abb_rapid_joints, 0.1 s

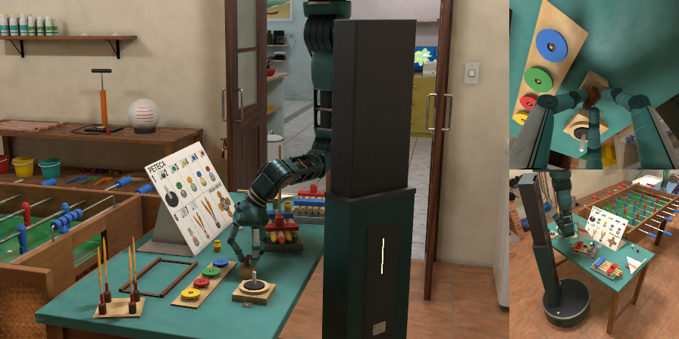R joints -110 -11 105 -35 -72 -108, 32 288 53, -9 9 -99, -71 -70 0, 26, tips 0 -21 153, 18 11 153, -18 11 153. Torso joints 828. Base. Camera -1272 1100 668, 82 -52 -23, -54 -84 -1
MoveAbsJ [-109.6,-11.2,104.7,-34.7,-71.9,-107.9], vmax, fine, tool0;
g_MoveTo 25.9;
Set_thumb [0.0,-21.2,152.7];
Set_index [18.4,10.6,152.6];
Set_middle [-18.5,10.7,152.5];
Set_torso [828.2];
Set_base [0.0,0.0,0.0];

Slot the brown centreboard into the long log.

g_MoveTo 17.7;
Set_thumb [0.0,-16.2,152.7];
Set_index [13.4,7.6,152.6];
Set_middle [-14.5,7.7,152.5];
